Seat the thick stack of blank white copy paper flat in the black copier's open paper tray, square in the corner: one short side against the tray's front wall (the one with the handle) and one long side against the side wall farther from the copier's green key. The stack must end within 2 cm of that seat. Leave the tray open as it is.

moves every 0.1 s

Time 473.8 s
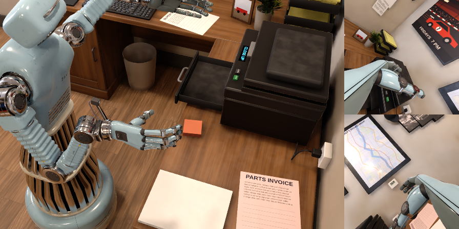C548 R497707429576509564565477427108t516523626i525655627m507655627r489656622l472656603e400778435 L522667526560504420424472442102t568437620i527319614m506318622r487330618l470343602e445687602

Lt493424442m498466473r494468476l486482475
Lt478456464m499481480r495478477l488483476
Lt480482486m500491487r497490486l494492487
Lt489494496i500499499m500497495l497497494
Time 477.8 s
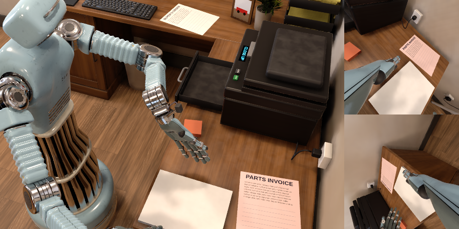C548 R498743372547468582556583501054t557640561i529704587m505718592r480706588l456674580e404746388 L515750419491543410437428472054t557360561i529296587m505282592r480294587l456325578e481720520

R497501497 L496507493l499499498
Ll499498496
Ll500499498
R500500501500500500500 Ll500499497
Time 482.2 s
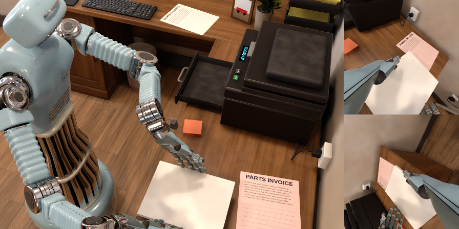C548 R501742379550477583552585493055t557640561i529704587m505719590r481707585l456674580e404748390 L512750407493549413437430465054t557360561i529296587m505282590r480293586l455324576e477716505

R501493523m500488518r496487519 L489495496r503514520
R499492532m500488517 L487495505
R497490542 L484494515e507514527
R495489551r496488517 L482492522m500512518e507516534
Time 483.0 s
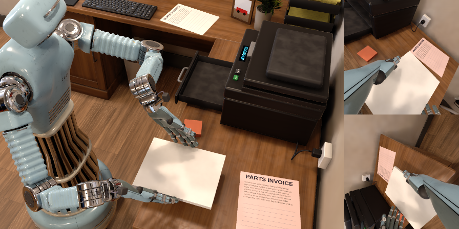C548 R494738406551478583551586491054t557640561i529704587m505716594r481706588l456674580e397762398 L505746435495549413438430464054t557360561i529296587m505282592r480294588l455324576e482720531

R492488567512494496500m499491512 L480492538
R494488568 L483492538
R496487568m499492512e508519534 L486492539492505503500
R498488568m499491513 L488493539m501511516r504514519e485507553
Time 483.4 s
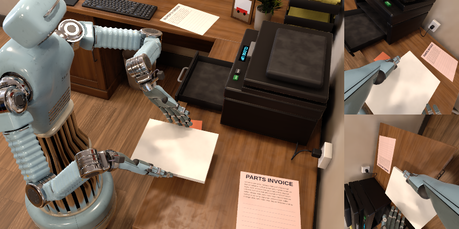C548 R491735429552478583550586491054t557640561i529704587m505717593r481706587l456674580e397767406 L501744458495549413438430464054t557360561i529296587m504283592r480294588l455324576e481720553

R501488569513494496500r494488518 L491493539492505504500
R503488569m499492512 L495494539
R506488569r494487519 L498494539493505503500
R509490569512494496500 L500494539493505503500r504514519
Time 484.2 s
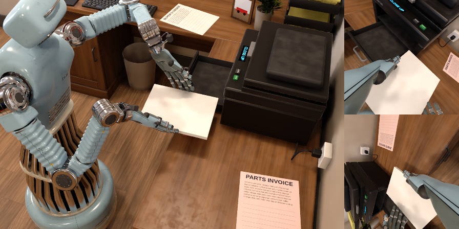C548 R498731475551478583548588493054t557640561i529704587m505718592r481708585l456674580e415767422 L507741504492550414441428464054t557360561i529296587m505282591r480294588l455324576e457709595

R518491566513495498500e517498530 L513496536492504503500
R519491566r494486520e516500538 L514496535492504503500r504514519
R520491566513495497500e513500542 L515496535493504503500e478493514
R519492565513496498500r493485520e511499543 L515497535493503504500r505514520
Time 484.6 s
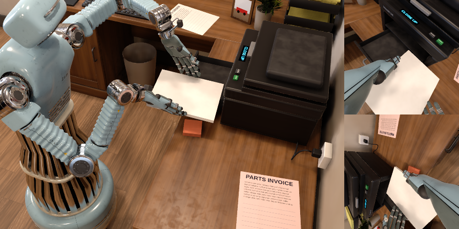C548 R507731496552479583545589494054t557640561i529704587m505718592r481708585l456674580e426761433 L515740526490550414443427464054t557360561i529296587m504282591r480294588l455324576e445700604

R519491565r493485521e510497542 L514497535
R519491565514496497500r494484521e512492531 L514497535493503503500
R518490565514496497500m499493512r494483522e516484519 L515497534493503504500r504514519
R517491562513496498500r494482523e517479513 L514497531m500512518
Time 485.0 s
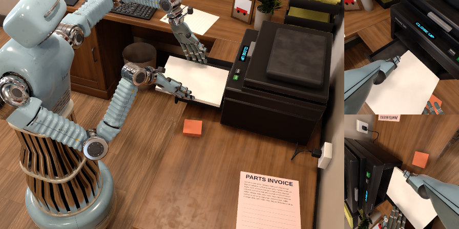C548 R517730518553480583543590495054t557640561i529704587m505718592r481707585l456674580e436752443 L524739547489551415445425462054t557360561i529296587m505282591r480294588l455324576e440698607

R515491557e515479513 L511498526492504503500
R512490550514496497500m499493511e508487517 L509498520
R508491541m499492511r494482523e501497520 L506498511492503503500m501513519
R505491533r494482524 L502498502r505514520
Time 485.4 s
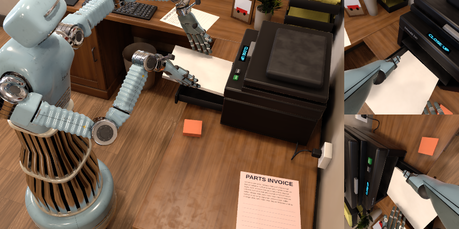C548 R523730533553481583541591495054t557640561i529704587m504717593r481706587l456674580e443741449 L530739563488552415447424462054t557360561i529296587m504281591r480294587l455324576e442700606

R501491524m499494509r494482524 L498498493
Rr494481524
Rr493482523 L495499484m501514519
Rm499495508
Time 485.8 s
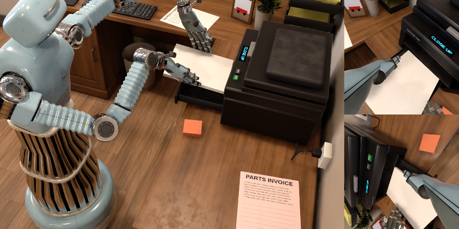C548 R524730535553481583541591495054t557640561i529704587m504717593r480706587l456674580e444740451 L531739565488552415447425461054t557360561i529296587m505282591r481294587l455324576e442700606

hold
R499491515 Lm500514519
R500497515515498497500m499495507r494482524 L497505484492505504500
R502504515515499500500e488520511 L500512484492506506500
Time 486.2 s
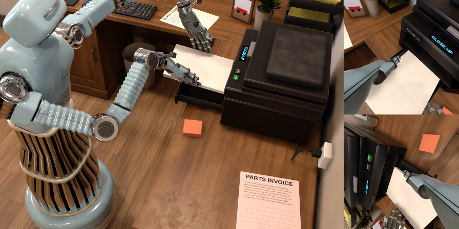C548 R524731535553481582540592495054t557640561i529704587m504717593r480706587l456674580e444741451 L531740565487552416447424461054t557360561i529296587m505282591r481294588l455324576e443701605

R506510515516500501500 L505518483492506507500r504514520
R510511514516501500500m500496507 L509521482493507508500m500514519
R519507512e495507506 L518516480r504514519
R529501510513499495500e503494500 L526509478491504502500
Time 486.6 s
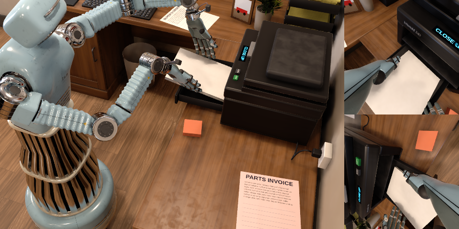C548 R529739535558482580534594496054t557640561i529704587m504718592r480707586l456674580e443742454 L537748565480553417451421462054t557360561i529296587m505282591r481294588l455324576e453708599

R532497509r495480526e507487496 L528505477491504500500m500514520
R530496509513498493500m500495507e508485497 L527504476491503500500
R526495509e506486499 L523504476491503500500r503513518
R521494509512498493500r495479527e504490502 L518503476491503500500m500513519
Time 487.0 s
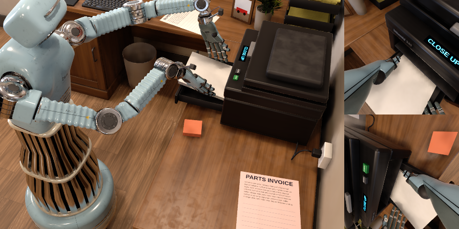C548 R543742532557482580535593496054t557640561i529704587m504717592r480707586l456674580e448731451 L551751562480553417449422463054t557360561i529296587m505282592r481294589l455324576e465711587

R514494511512498492500m500496507e501498502 L510504478490503500500
R507497513511498491500e498506502 L504505480490503498500r504513517
R501498516511498491500r495479527e496512502 L498507483490503497500
R496499518511498490500m500496506e494516501 L494507484489503497500
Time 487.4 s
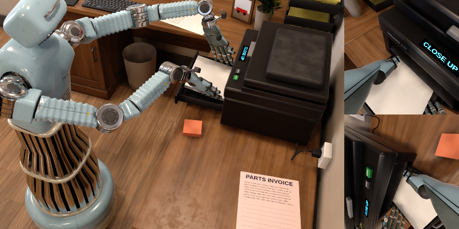C548 R547744530556481580540591493054t557640561i529704587m504717593r480707587l456674580e449728450 L556754560482552417444425465054t557360561i529296587m504282592r480295589l455324576e466713585

R494500519511497490500e492520502 L492508485489503497500
R493500519511497490500m500497505r495479526e489524504 L491508485489503497500r504512517
R492500519511497490500m500497504r495479526e488527506 L490508485489503498500
R492500519511496489500m500498504e488526506 L490508486489503498500r504512516
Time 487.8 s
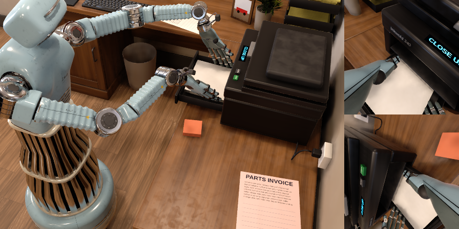C548 R545749532555480581547588490054t557640561i529704587m504717594r480706588l456674580e447734450 L554758561487550415439428467054t557360561i529296587m504282592r480294588l455324576e460717591

R491498519e488524506 L489506486490504498500
R490495520513496492500m500498503 L488504487m501514519
R492493519 L489501486
Rm500499502
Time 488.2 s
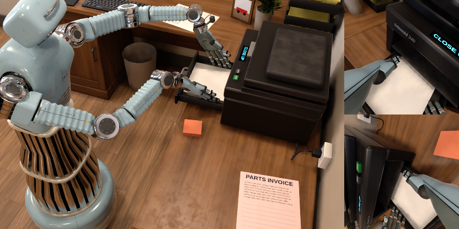C548 R542751533554478581551585489054t557640561i529704587m505716594r481706588l456674580e444739450 L552760562489550414436430468054t557360561i529296587m505282591r481294588l455324576e456719595

Rm500499502 Lr504512517
Rm500499501
R498491516m499499501
R497492511513495495500 L496499488493503502500r503512517
R496493503513493495500m499500501r494480525e497506486 L498500495496501501500
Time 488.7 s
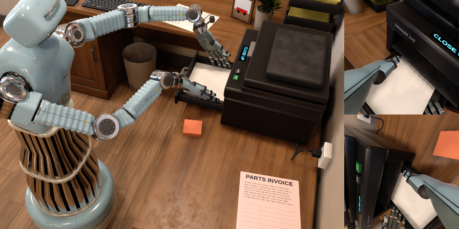C548 R542751532553478582551585490054t557640561i529704587m505716593r480705589l456674580e444740450 L552760562489550414435431468054t557360561i529296587m505283593r481295589l455324576e456719595

R496495497512492496500e498504479 L500499500498500501500
R497496493511493496500m500501498r496482521e497505480 L500496504499499500500r502509513
R497497496509495497500m500501498r497483519e496506487 L499485503m498509512r501506509
R497498500507497498500m501502497r498488513 L498473500498501501500r501503505
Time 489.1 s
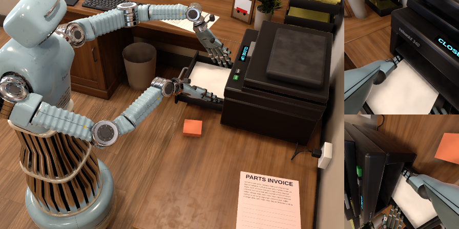C548 R541750529547471584554584498052t557640561i529704587m504714598r477695603l456674580e444740442 L553759566493552415435432465049t557360561i529296587m505292606r483302600l455324576e455717596

R499499505507498498500m500503494r499491509 L496470501m499498498r499500499
R502500507506499498500m500502496r503514484 L494471505m500491489r498492488
R502499511506500499500r504518478 L492472507m500490487r497491486
R502499512506500499500m500501499r504516479 L491472507m501492488r498493489
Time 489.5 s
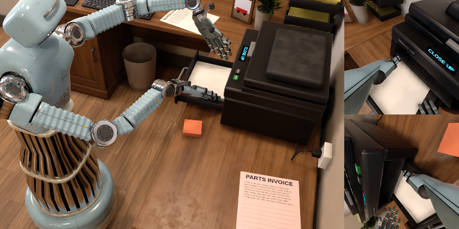C548 R542750532545464582556583506055t557640561i529704587m505718590r478699598l456674580e443741445 L551746567491551414436431466052t557360561i529296587m504287600r481297593l455324576e455711597

R502499513505500498500r503504495 L492476506m500495492
R503501511504500498500m498498504r501504494e501499509 L493480505
R502501508m497497505r500505492e502497504 L496488504m500499498
R500500504502499500500m496497506e501498502 L498495502
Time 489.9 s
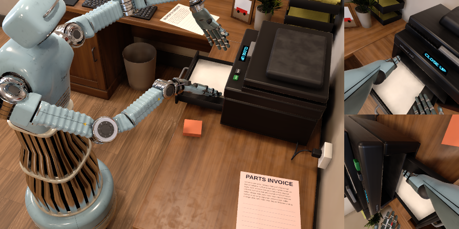C548 R543749535545459580558581509056t557640561i529704587m507721586r482702594l456674580e444741449 L548737569491551414436432466054t557360561i529296587m504282592r480294588l455324576e453707599

R500501504m496496508r499506490e500499501
R499501504m495495509r498506489e500500501
Rm495495509r498507488e500501501
Rm494495509r498507487
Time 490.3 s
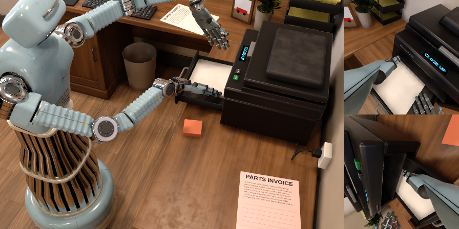C548 R543749536545459580558581509056t557640561i529704587m507721586r482703592l456674580e444741449 L548737569491551414436431466054t557360561i529296587m504282592r480294588l455324576e453707599

Rm494494511r498507487
R497502497m494493512 L500499501
R495502488m493493511r497507487e493512488 L499498502
R493495484m494494510r497507487e492514486 L497495502
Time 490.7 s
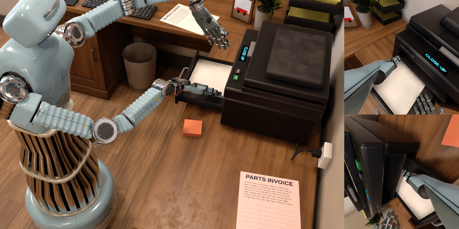C548 R542748534544458580558581510054t557640561i529704587m503717593r482705589l456674580e442743447 L547737570491550414436431466054t557360561i529296587m504282592r480294588l455324576e452706600

R493486483m496495508r496506487e494510487 L494492503
R494471487m503502497r500499502 L493491503
R494462489m504504494r501497506 L493491503
R492458486m504504493 L494493503
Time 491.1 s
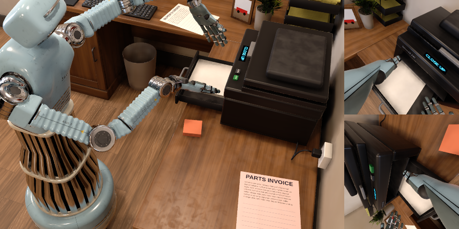C548 R539738529544458579557581511053t557640561i529704587m503716595r479708585l456674580e442744442 L545733572491550414436431466054t557360561i529296587m504282592r480294588l455324576e450704601

R488461480r501500500e503492479 L495494502
R482468470e498496470 L495495502
R478476461r500501498e491502463 L494496502
R475482458r500501497e484512469 L494495502
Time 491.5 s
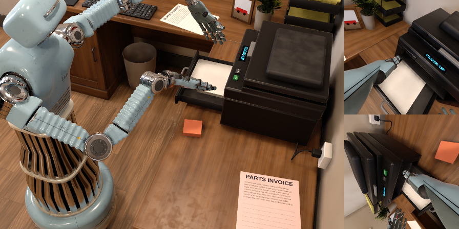C548 R532724516545458579557581511054t557640561i529704587m504718592r480707588l456674580e440743430 L543731573491550414436431466054t557360561i529296587m504282592r480294588l455324576e448702602

R475485458e480522480 L494496503
R479488465r500501497e481522489 L495496503
R484491472e485516494 L496497503
R490494483r500502496e491510497 L497498502
